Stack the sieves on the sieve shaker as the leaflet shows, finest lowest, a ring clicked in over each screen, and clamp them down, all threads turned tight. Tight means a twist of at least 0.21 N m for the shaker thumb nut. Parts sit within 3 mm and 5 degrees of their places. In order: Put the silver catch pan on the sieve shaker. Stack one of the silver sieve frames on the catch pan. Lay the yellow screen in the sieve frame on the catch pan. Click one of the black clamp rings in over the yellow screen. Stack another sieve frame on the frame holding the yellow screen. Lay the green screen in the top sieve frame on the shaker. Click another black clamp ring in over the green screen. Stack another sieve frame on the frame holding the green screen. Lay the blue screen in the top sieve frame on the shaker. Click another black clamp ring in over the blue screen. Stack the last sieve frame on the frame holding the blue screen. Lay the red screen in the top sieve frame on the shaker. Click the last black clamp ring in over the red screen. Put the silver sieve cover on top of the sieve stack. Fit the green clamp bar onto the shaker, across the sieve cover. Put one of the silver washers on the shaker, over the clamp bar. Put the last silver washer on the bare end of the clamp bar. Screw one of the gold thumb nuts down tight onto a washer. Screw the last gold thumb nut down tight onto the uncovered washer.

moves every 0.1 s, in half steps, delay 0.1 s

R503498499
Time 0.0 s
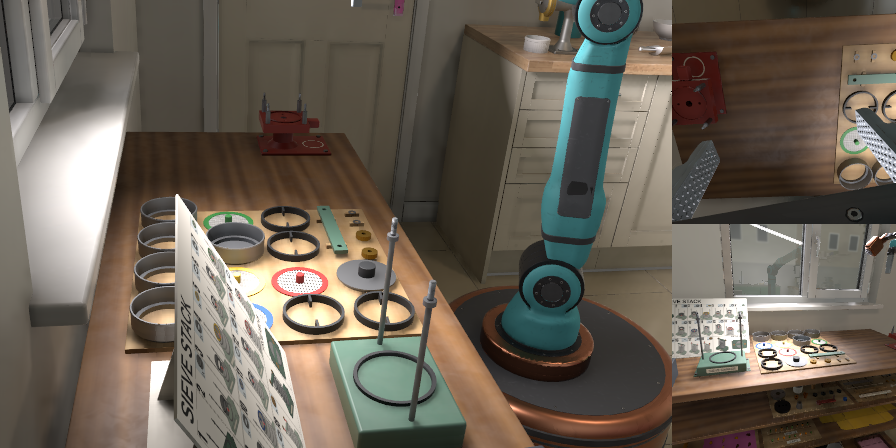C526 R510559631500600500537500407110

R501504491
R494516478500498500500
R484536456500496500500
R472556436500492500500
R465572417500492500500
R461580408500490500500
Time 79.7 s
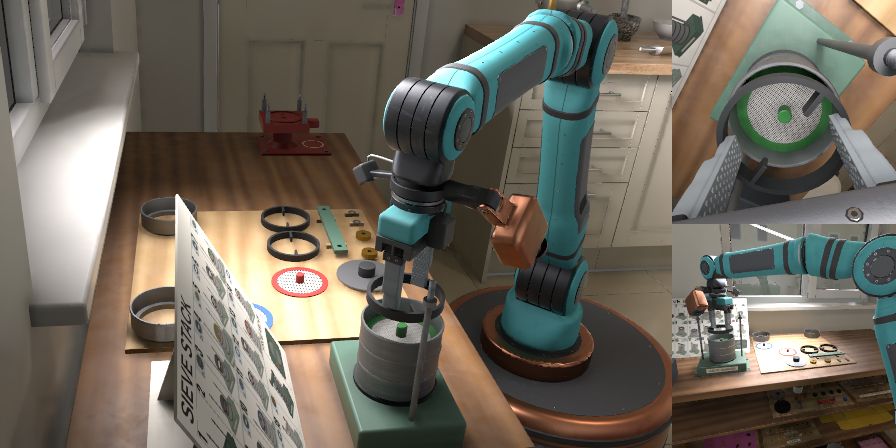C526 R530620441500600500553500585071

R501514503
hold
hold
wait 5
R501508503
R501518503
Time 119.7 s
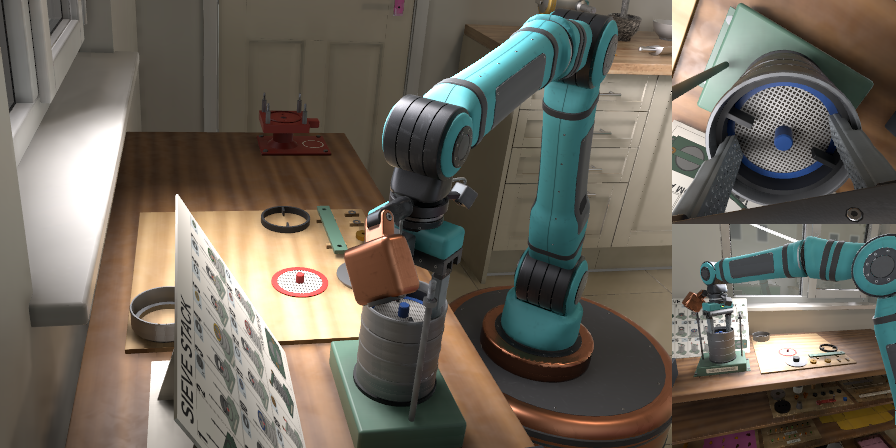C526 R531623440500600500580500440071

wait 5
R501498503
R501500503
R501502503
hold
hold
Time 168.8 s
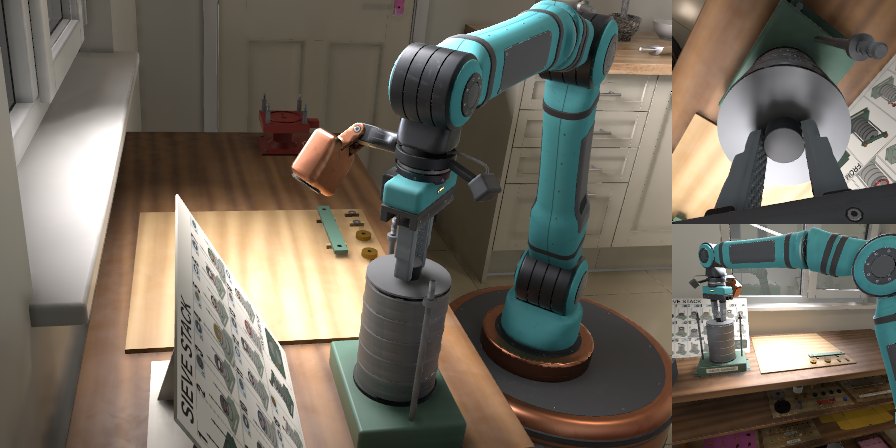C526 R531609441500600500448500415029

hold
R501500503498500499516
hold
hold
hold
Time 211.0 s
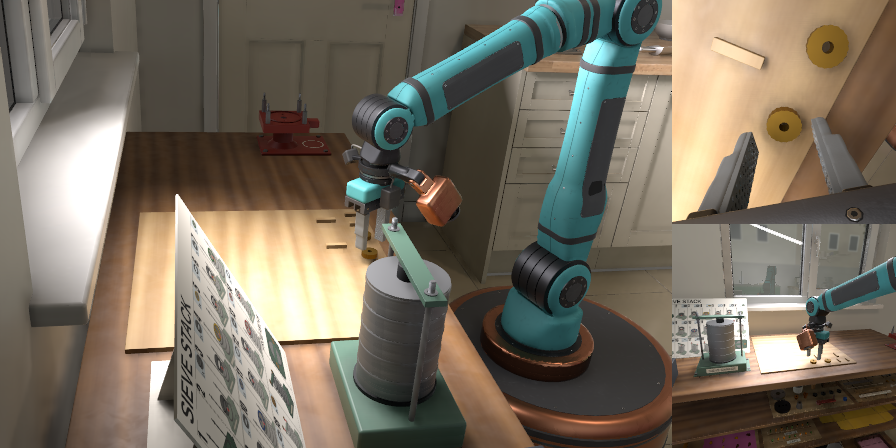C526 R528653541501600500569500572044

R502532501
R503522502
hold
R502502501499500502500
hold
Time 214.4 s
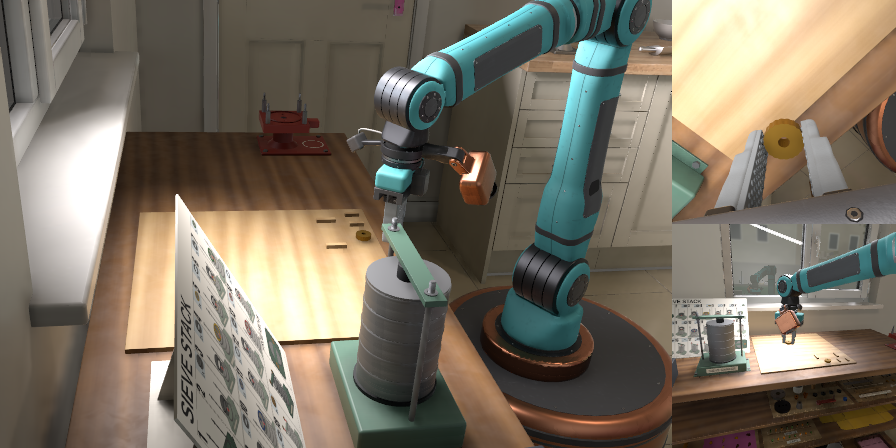C526 R534631508500600500535500594029

R523424380500456500500
R521426379498456499500
R517428378498456499500
R514430379498456499500
R511430377500456500500
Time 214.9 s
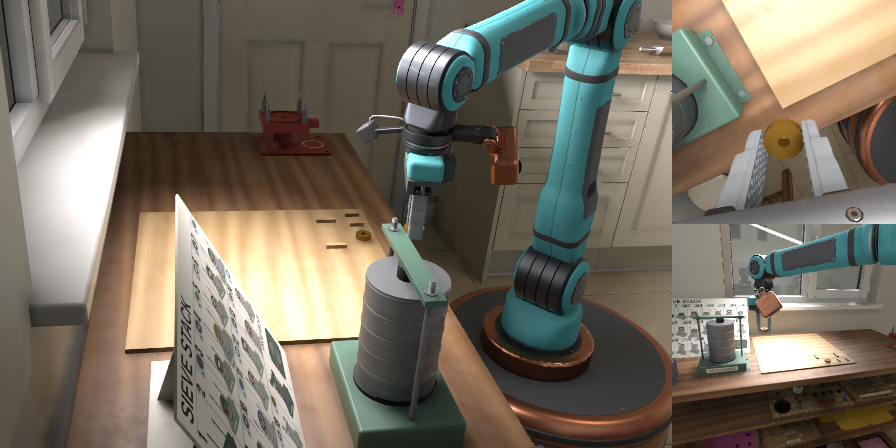C526 R538616483500600501503499600029

R507432375500456500500
R503434375498456499500
R497436373497456501500
R494438374497456501500
R490440372499456502500
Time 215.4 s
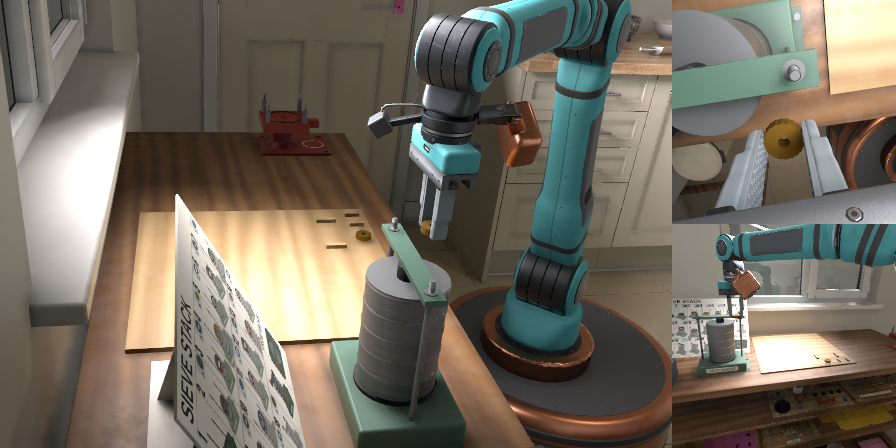C526 R539602456500600501471499596029

R486444372500456500500
R484448375500458500500
R483454386498462499500
R485464410497470501500
R488472437497478501500
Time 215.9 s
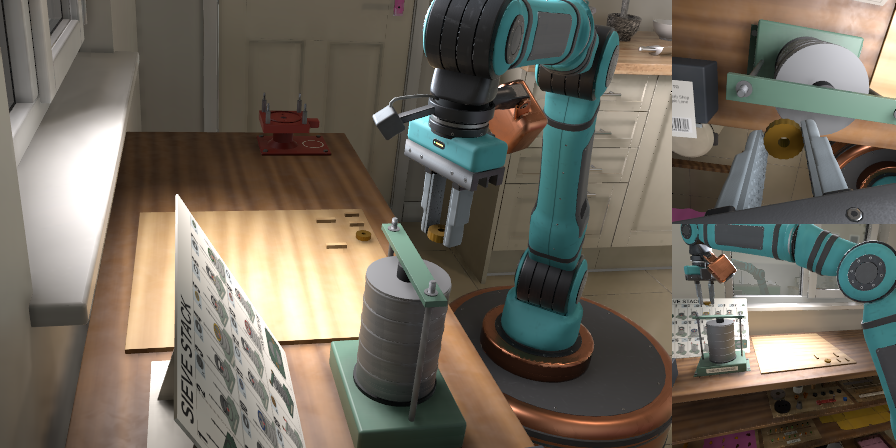C526 R536591429500600501443499582029

R492484465
hold
hold
R501496503500500500500
hold
hold
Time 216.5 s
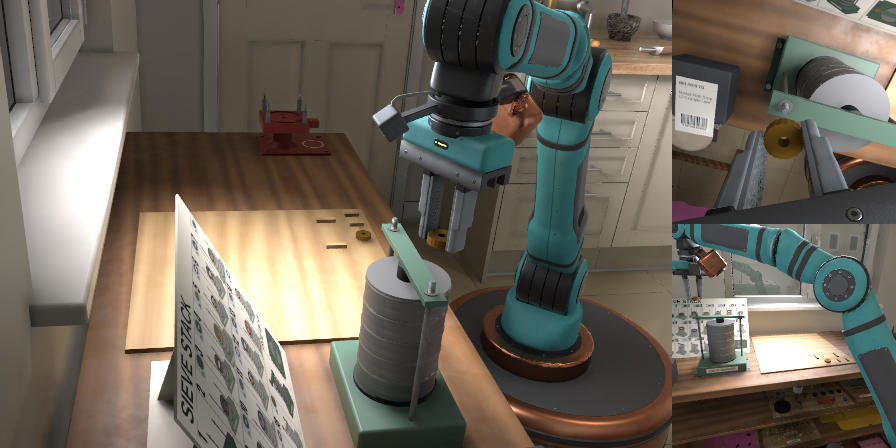C526 R535588421500600500435500576029

R500510504
R499526506
R499546506
R500554504
R502548504
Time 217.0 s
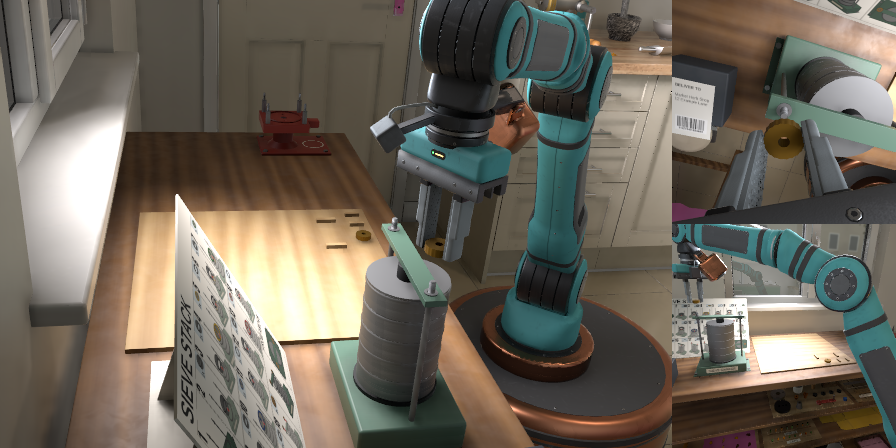C526 R534592421500600500435500576029

R502534504
R502520504
R501514503
R501514503
R501518503
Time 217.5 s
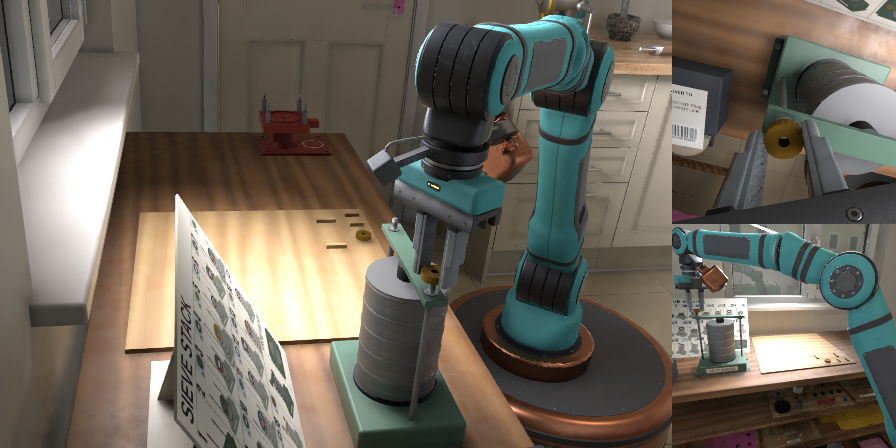C526 R534600421500600500435500576029

hold
hold
hold
R502502504500544500500
R502502504500588500500
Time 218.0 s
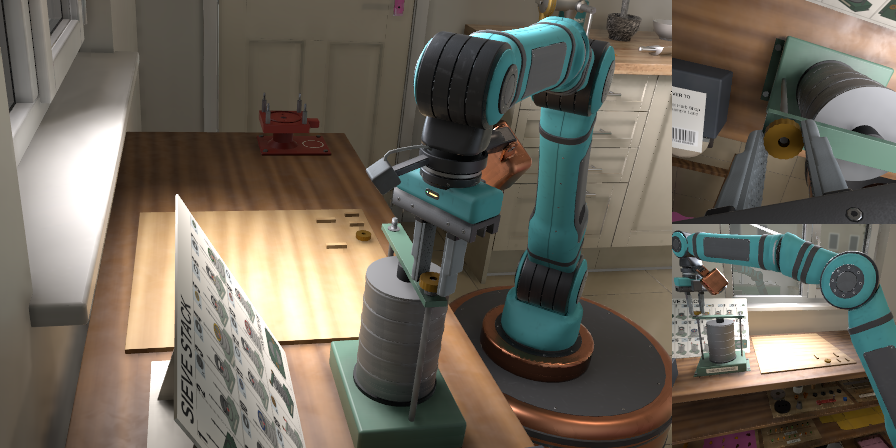C526 R534602421500600500435500576029

R502502504500626500500
R502502504500636500500
R501502505500638500500
R501502505500638500500
R501502505500638500500
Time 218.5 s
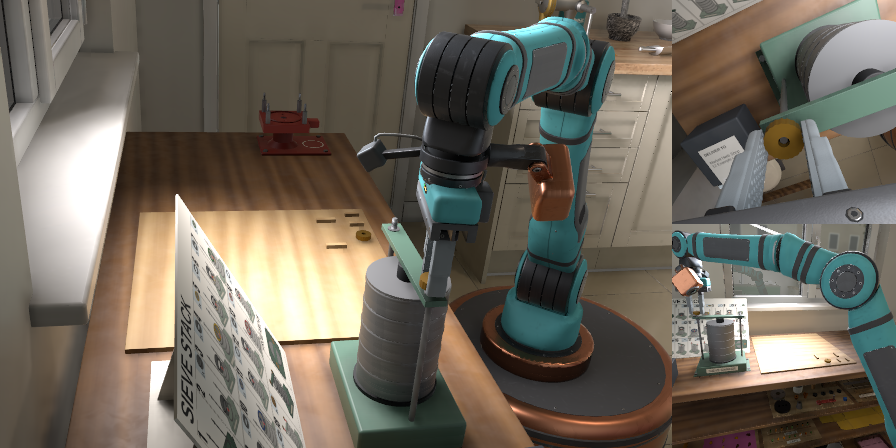C526 R534602421499600500508500600029

R501502505500638500500
R501502505500640500500
R501502505500640500500
R501502505500640500500
R501500505500638500500
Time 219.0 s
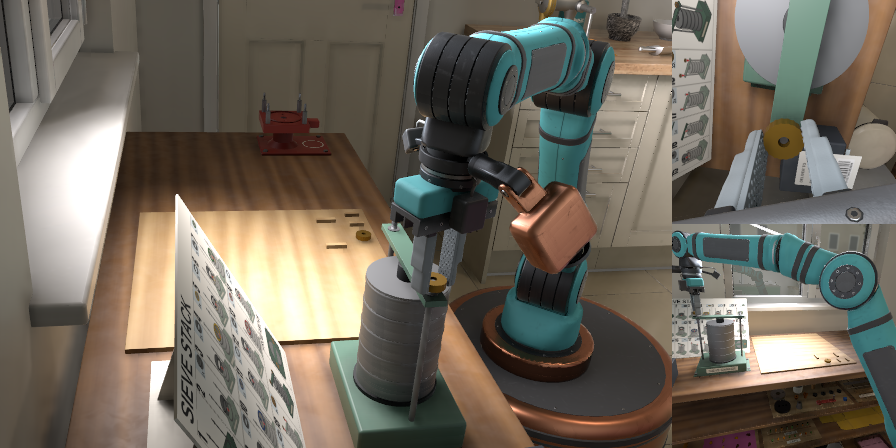C526 R534602421500600500588500547029

R501500505500638500500
R501500505500638500500
R501500505500638500500
R502500504500638500500
R502500504500638500500
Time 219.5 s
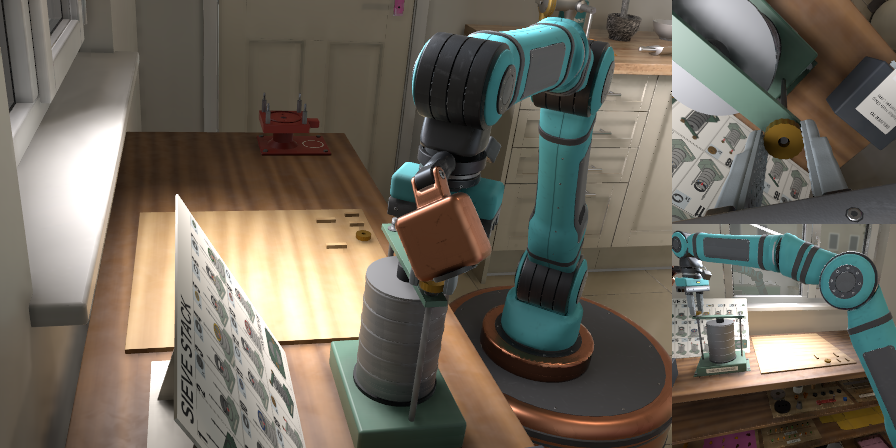C526 R534602421500600500587500451029

R502500504500638500500
R502500504500638500500
R501500505502638501500
R501500505502640501500
R502500504502640501500
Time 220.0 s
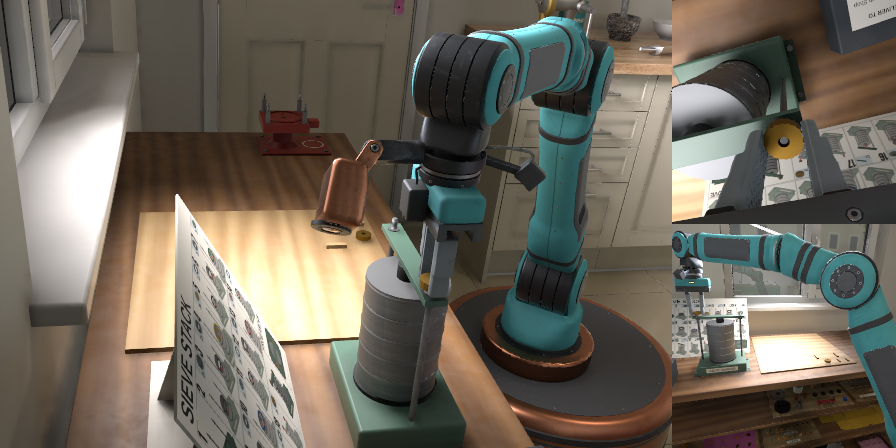C526 R534602421500600499506499400029

R502500504500640500500
R502500504500638500500
R502500504501638498500
R502500504501638498500
R502500504501638498500
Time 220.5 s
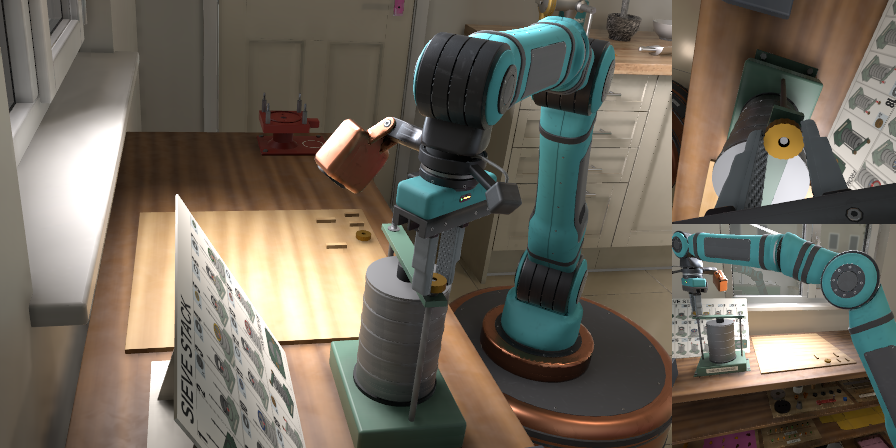C526 R534602421500600499419499442029

R502500504501630498500
R502500504501594498500
hold
R502500504501518498500
hold
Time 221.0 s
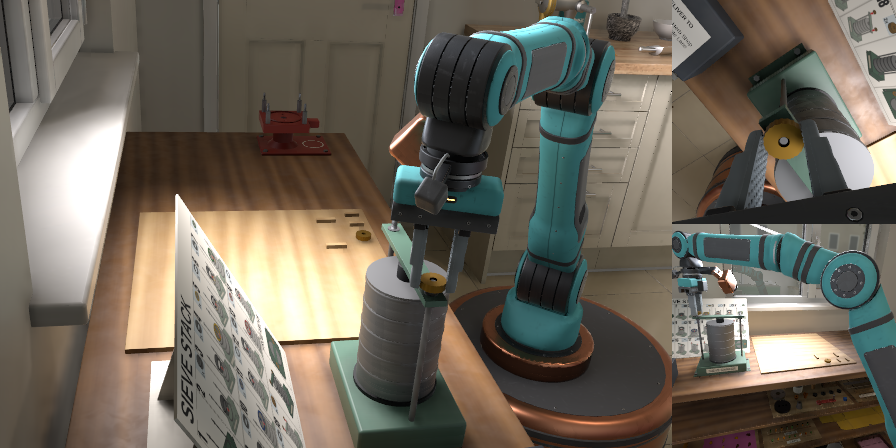C526 R534602421499600500402499517029

hold
hold
R502500504500500500510
hold
hold
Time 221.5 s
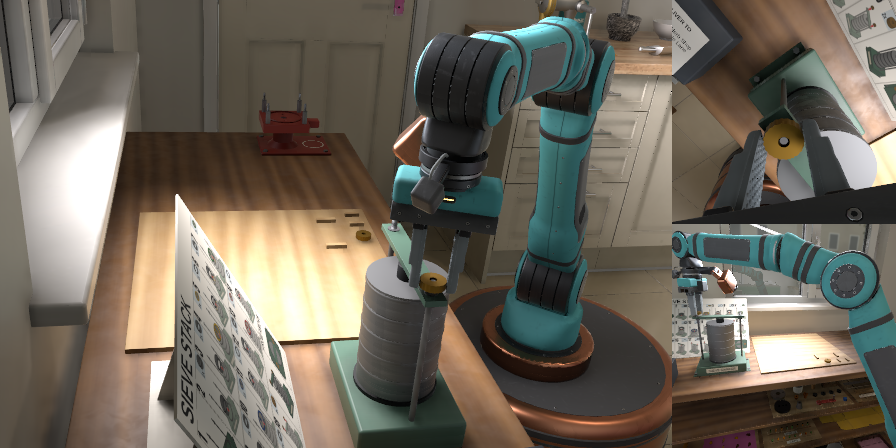C526 R534602421500600500402500519038

hold
R501496503501474498500
R501496503500430500500
R501496503500388500500
R501496503500366500500
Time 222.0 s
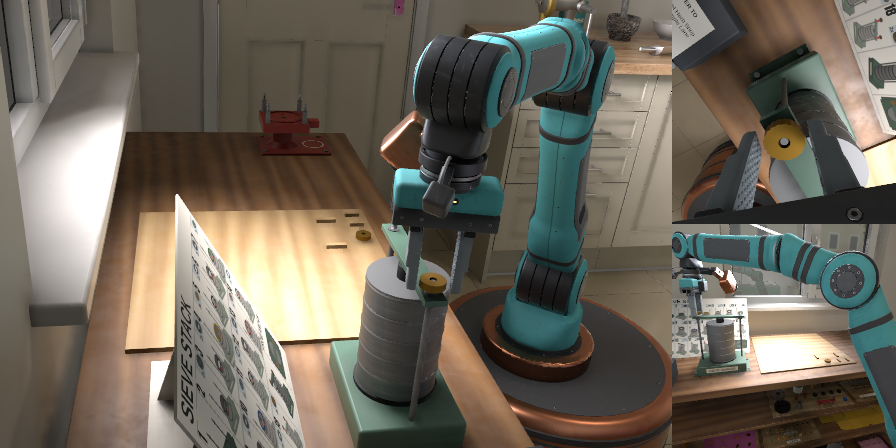C526 R534603421500600500400500498039

R501496503500358500500
R501496503500356500500
R501496503498356499500
R502496504498358499500
R501498503498358499500
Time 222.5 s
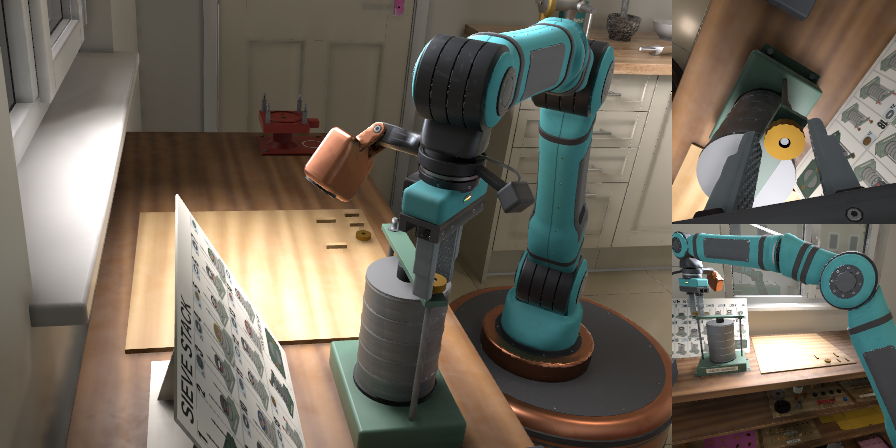C526 R534602421501600500450501413039

R501498503499358502500
R501496503497356501500
R502496504497356501500
R502496504498356499500
R501496503500358500500
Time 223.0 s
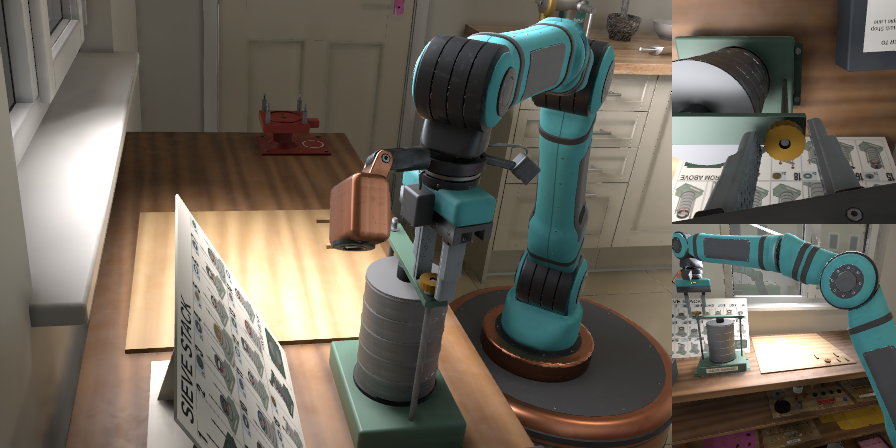C526 R534602421500600500550500413039

R501496503500358500500
R501496503498358499500
R501496503498358499500
R501496503498358499500
R501498503500356500500
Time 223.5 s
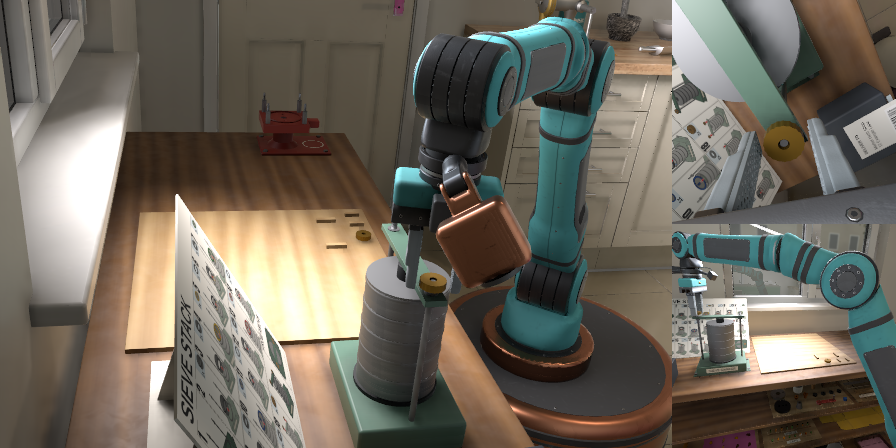C526 R534602421500600500600500499039

R501498503500356500500
R501498503501356498500
R501496503501358498500
R501496503501358498500
R501496503500358500500
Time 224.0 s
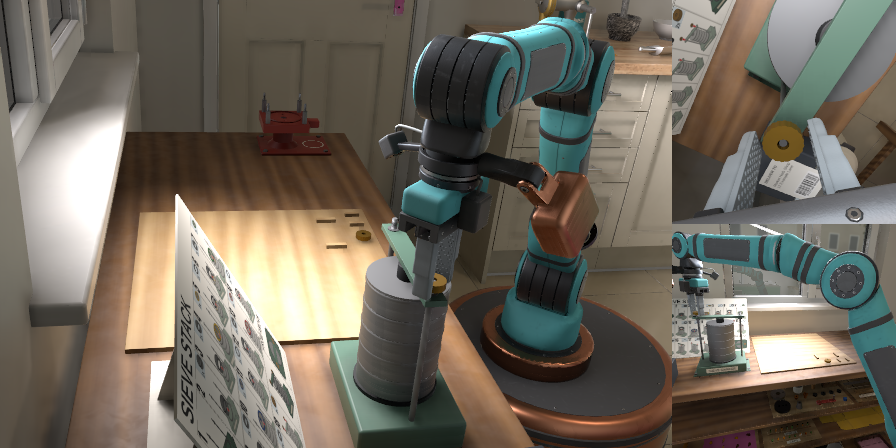C526 R534602421500600500551500586039

R502496504500356500500
R502496504500356500500
R502496501500382500500
R500496500500426500500
hold
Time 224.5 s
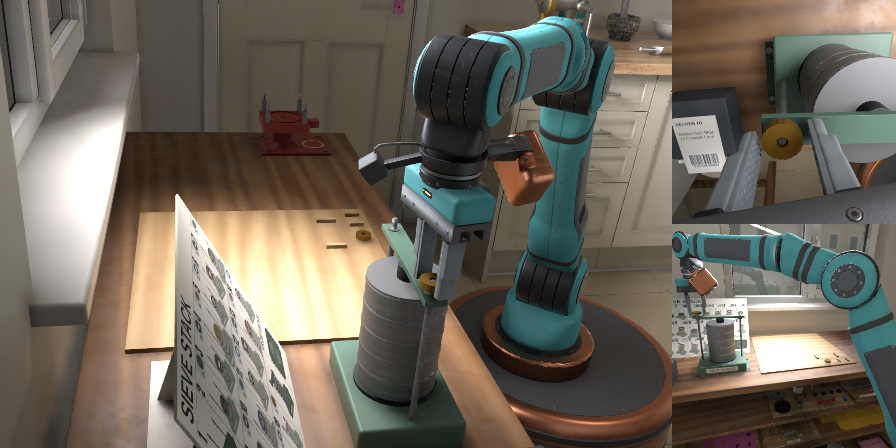C526 R534602421500600500456500590039

hold
hold
hold
R501498503500502500482
hold
hold
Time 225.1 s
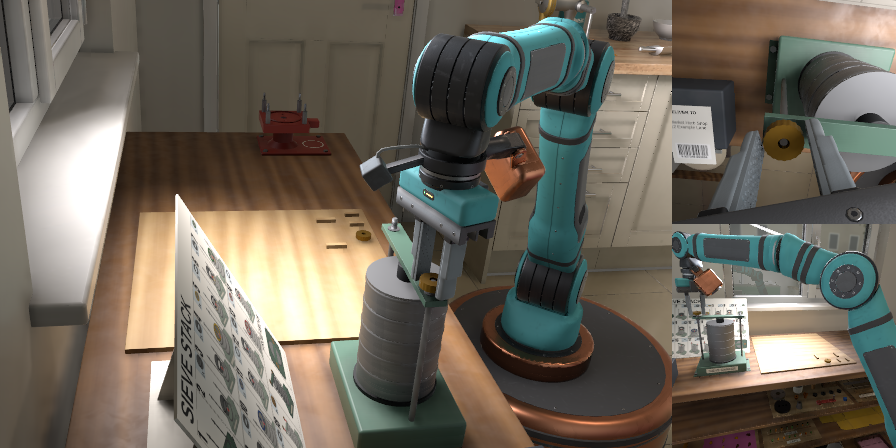C526 R534602421500600500450500587029

hold
R501496503500524500500
R501496503500568500500
R501496503500612500500
R501496503500636500500
R501496503500642500500
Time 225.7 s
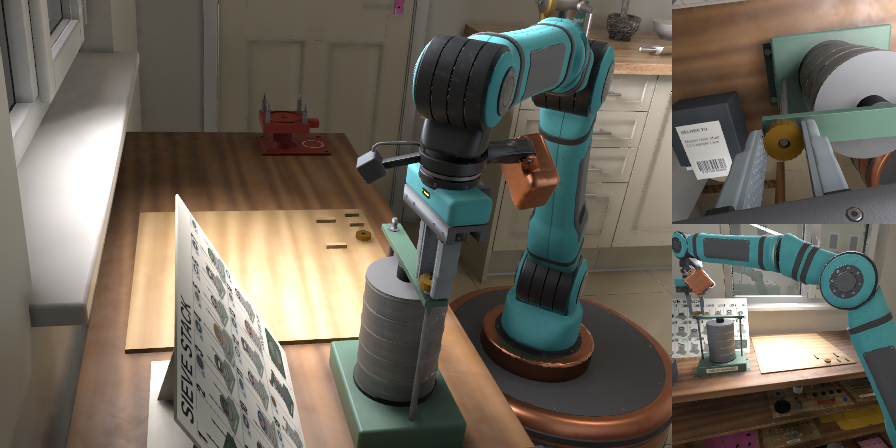C526 R534602421500600500479500598029

R501496503500642500500
R501496503500642500500
R501496503500642500500
R501496503500644500500
R501496503500644500500
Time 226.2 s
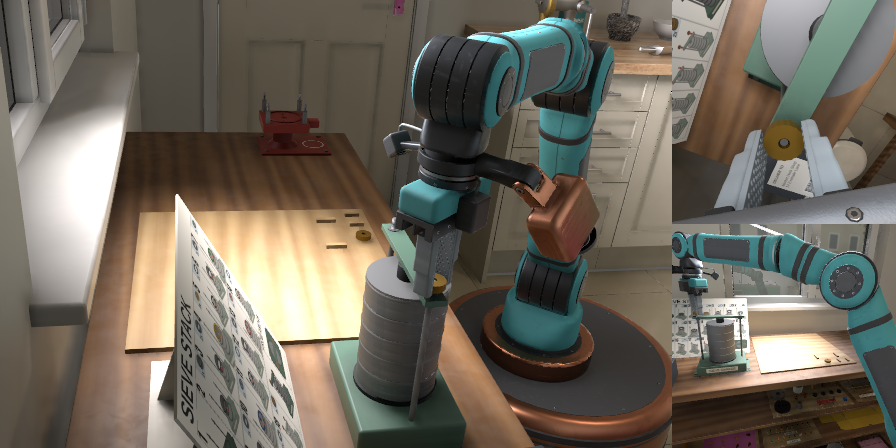C526 R534602421500600500573500568029

R501496503500644500500
R501496503502642501500
R501496503502642501500
R501496503502642501500
R501496503499644502500
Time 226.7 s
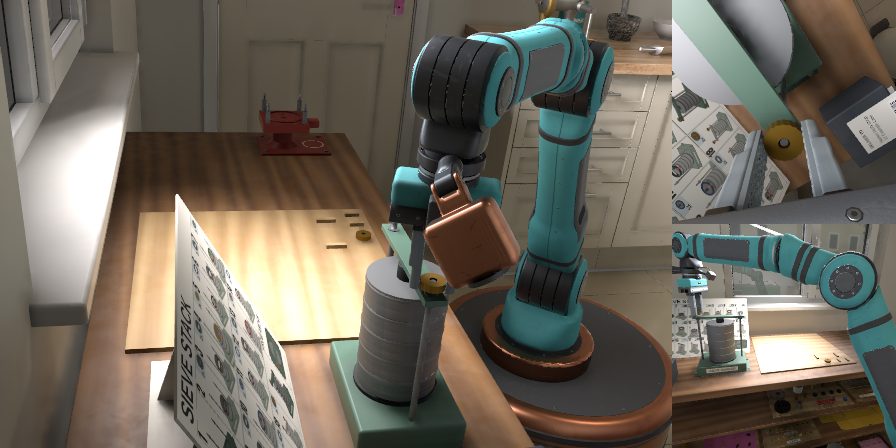C526 R534602421501600501596499471029

R499496502499644502500
R499496502501644503500
R499496502501642503500
R499496502501642503500
R501496503502642501500
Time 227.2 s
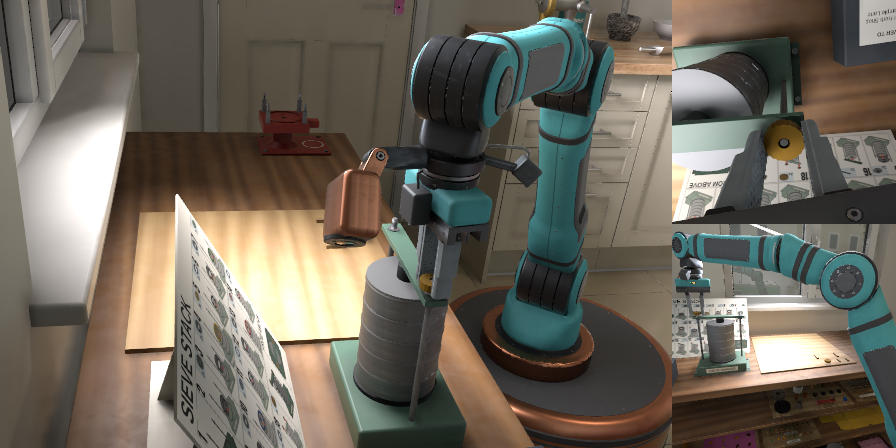C526 R534602421501600500523499403029

R501496503502644501500
R501496503502644501500
R501496503502644501500
R501496503502642501500
R501496503502642501500
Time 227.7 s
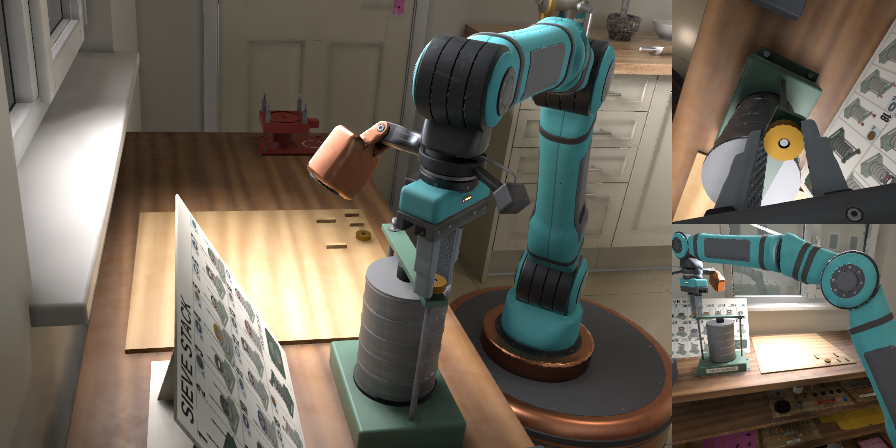C526 R534602421500600499427499431029

R501496503501642498500
R501496503501618498500
R501494503500574500500
R501494503500532500500
hold
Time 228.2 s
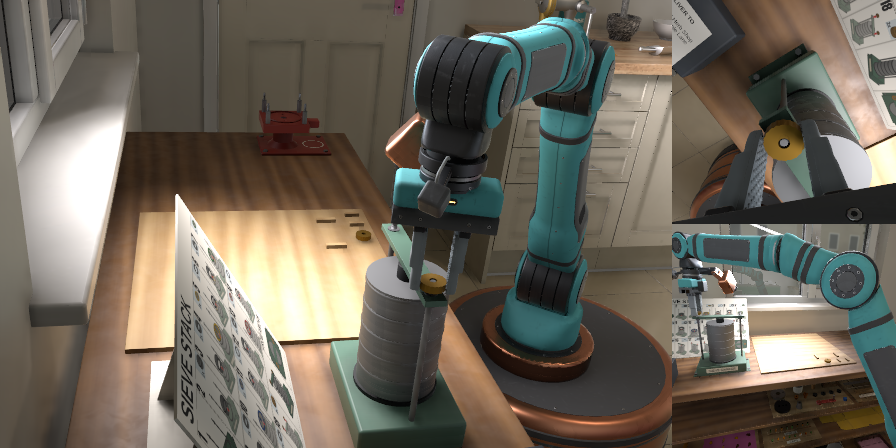C526 R534603421500600500401500516029

hold
hold
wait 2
R501494503500500500510
R501494503500500500509
hold
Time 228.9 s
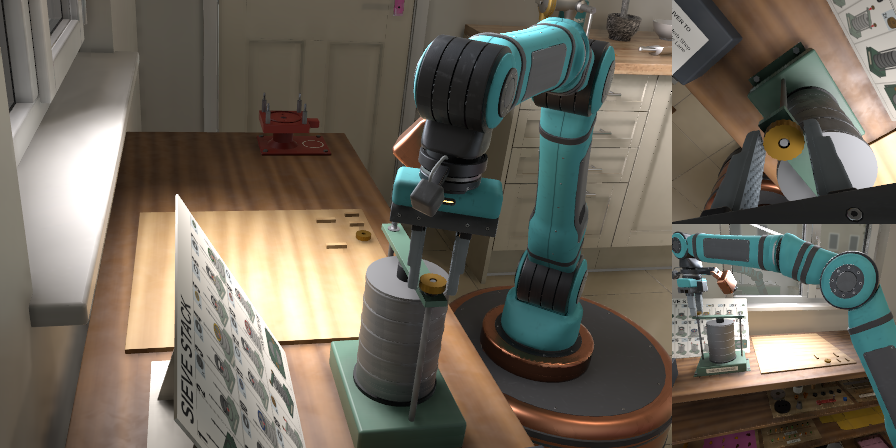C526 R534602421499600500402499519039

hold
R501498503500474500500
R501498503500430500500
R501498503500388500500
R501498503500366500500
R501496503498358499500
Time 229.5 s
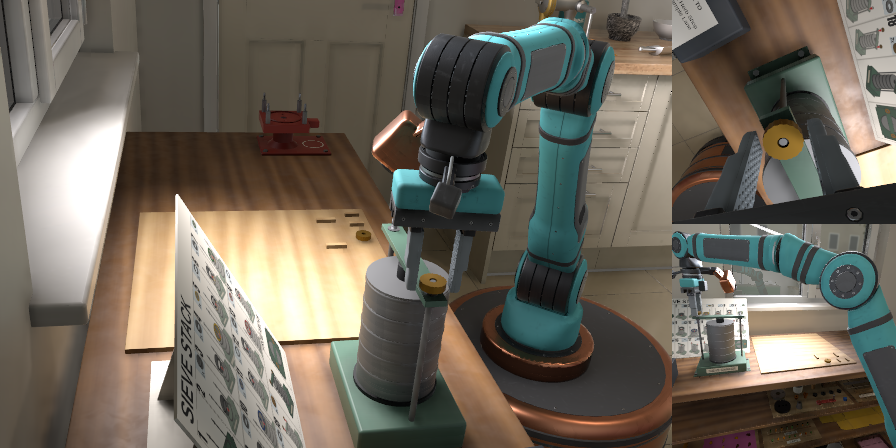C526 R534602421500600500401500489038

R502496504498356499500
R502496504500356500500
R503496502499358502500
R502496501499358502500
R501498503498358499500
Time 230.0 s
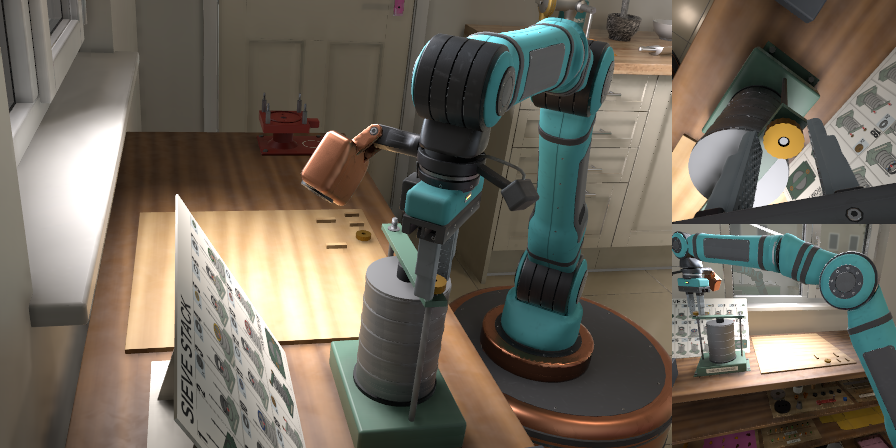C526 R534602421500600500459500409038

R501498503498356499500
R501498503498356499500
R501496503498356499500
R501496503500358500500
R501496503500358500500
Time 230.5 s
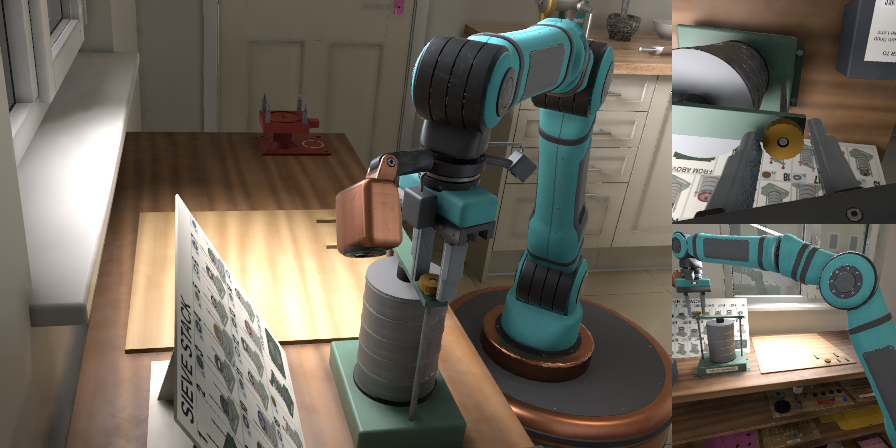C526 R534602421500600500559500419038

R501496503498358499500
R501496503498356499500
R501496503498356499500
R501498503500358500500
R502496504500358500500
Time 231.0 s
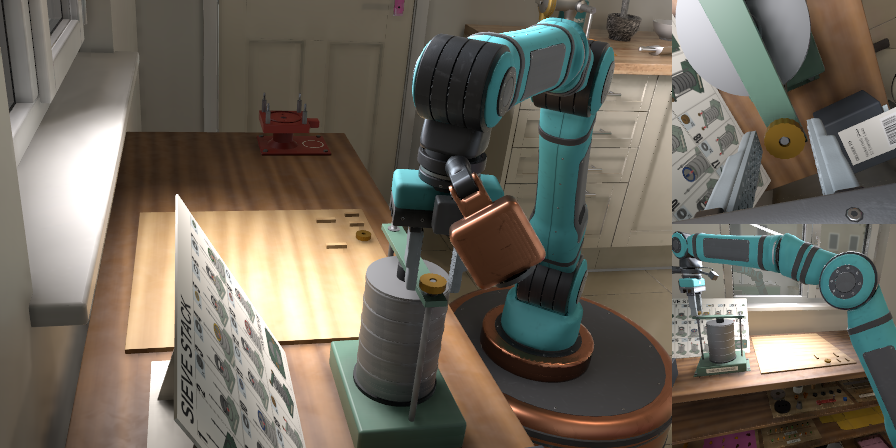C526 R534602421500600500599500510038

R501496503500358500500
R501496503501356498500
R501498503501356498500
R501498503501358498500
R501496503500358500500
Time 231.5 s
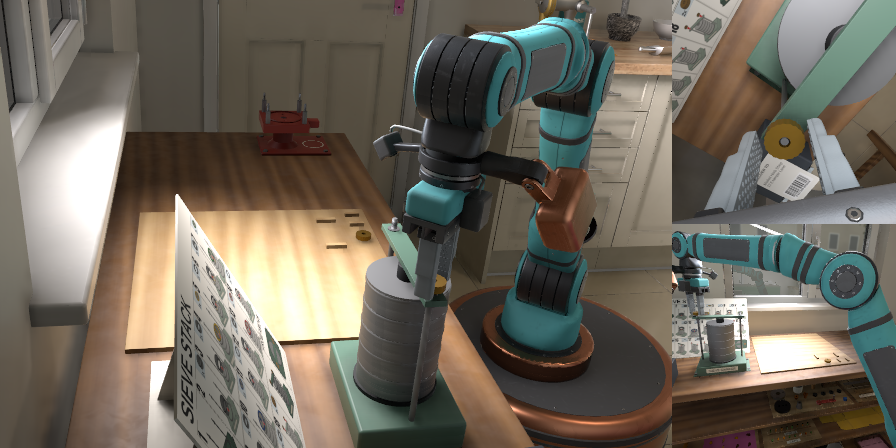C526 R534602421500600500541500591038

R501496503500358500500
R501498503500382500500
R502498504500426500500
R502498504
hold
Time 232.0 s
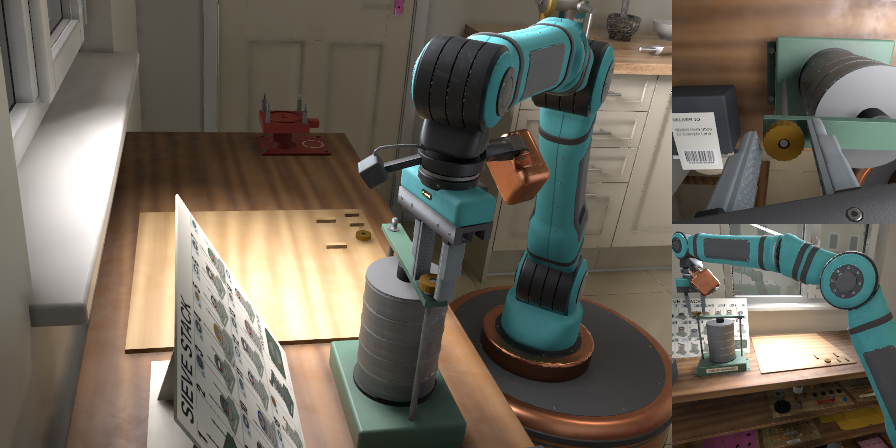C526 R534602421500600500453500588038

hold
R501498503500500500482
hold
hold
hold
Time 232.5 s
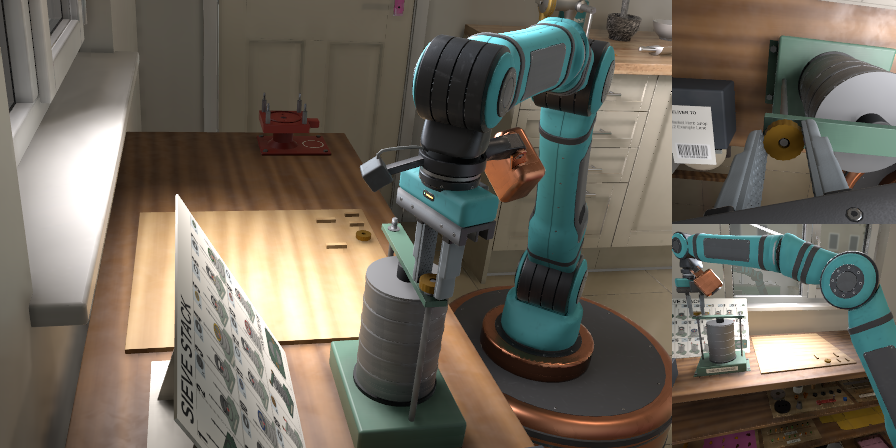C526 R534603421500600500450500586029

R501498503500508500500
R501498503500548500500
R501498503500592500500
R501498503500626500500
R501498503500638500500
R501498503500642500500
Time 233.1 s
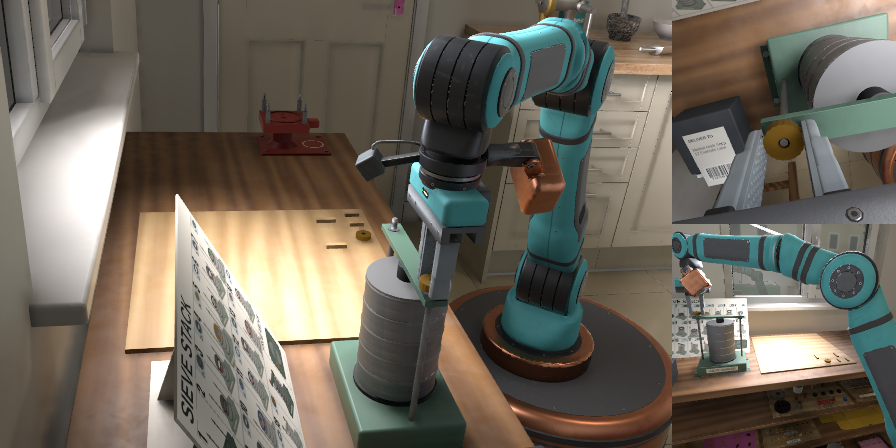C526 R534603421500600500489500599029

R501496503500644500500
R501496503500644500500
R501496503500644500500
R501496503500642500500
R501496503500642500500
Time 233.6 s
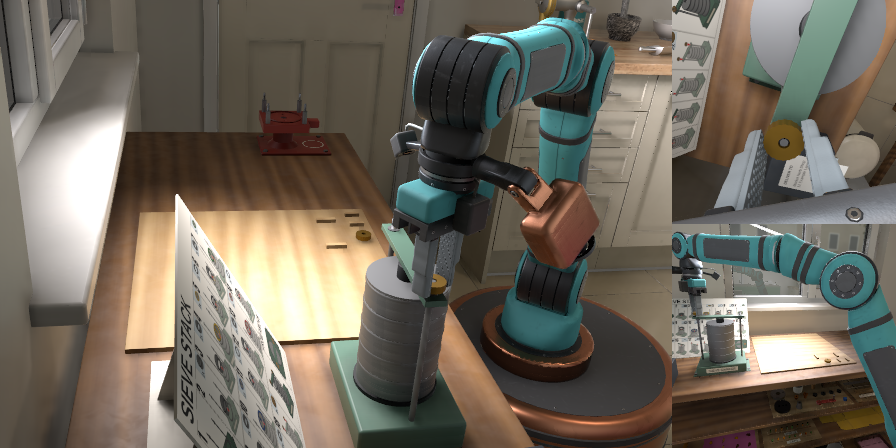C526 R534603421500600500580500560029

R501496503500642500500
R501496503500644500500
R501496503500644500500
R501496503500644500500
R501496503499642502500
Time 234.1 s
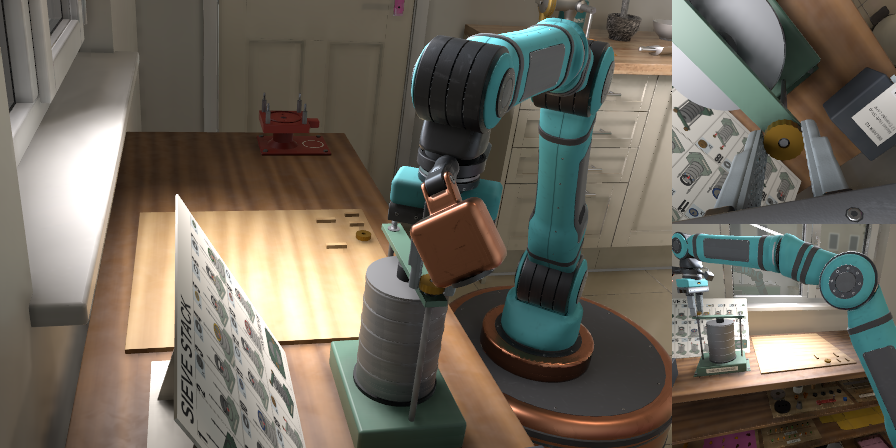C526 R534603421501600500592500461029

R501496503499642502500
R501496503501642503500
R501496503502644501500
R501496503502644501500
R501496503502644501500
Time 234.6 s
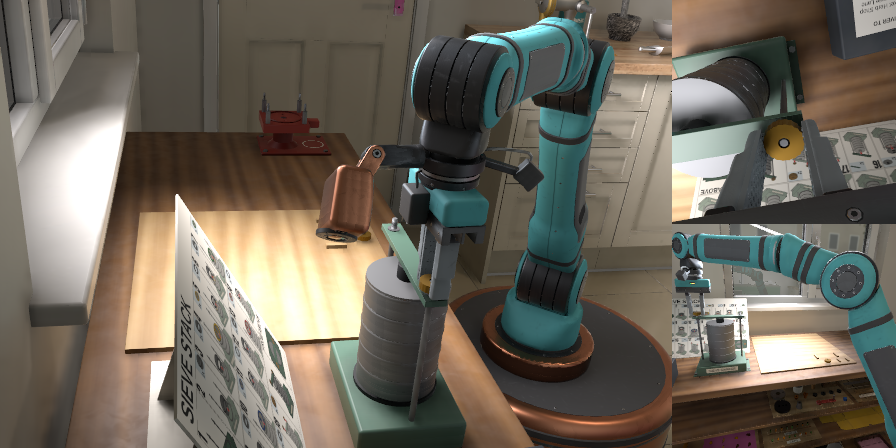C526 R534603421501600499513499401029

R501496503502642501500
R501496503502642501500
R501496503502642501500
R501496503500644500500
R501496503500644500500
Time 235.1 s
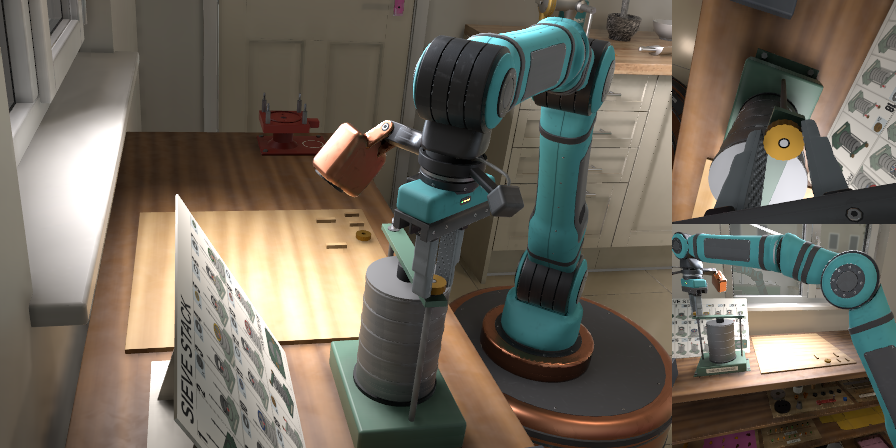C526 R534603421500600499421499439029

R501496503500636500500
R501496503501596498500
R501496503500552500500
hold
hold
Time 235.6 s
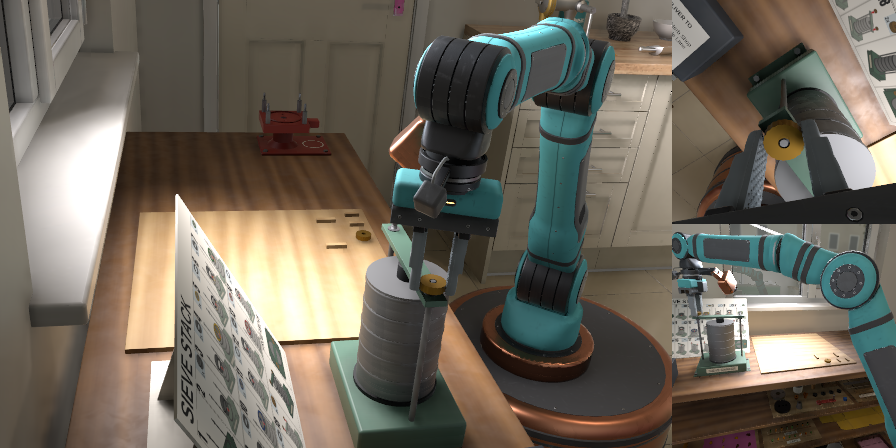C526 R534603421500600500402500518029

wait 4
R500494504
hold
hold
R500494504500500500510
R500494504500500500509
hold
hold
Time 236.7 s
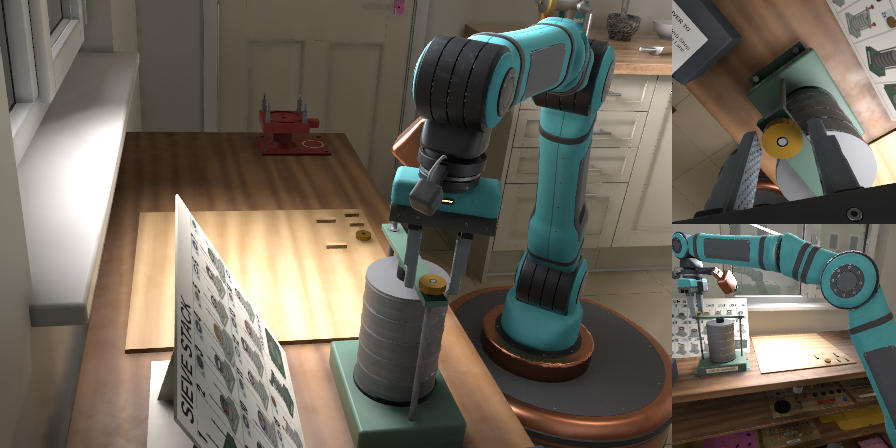C526 R534602421500600500402500520038

R502496501500474500500
R502496501500430500500
R501496503500388500500
R501498503500364500500
R502498504500358500500
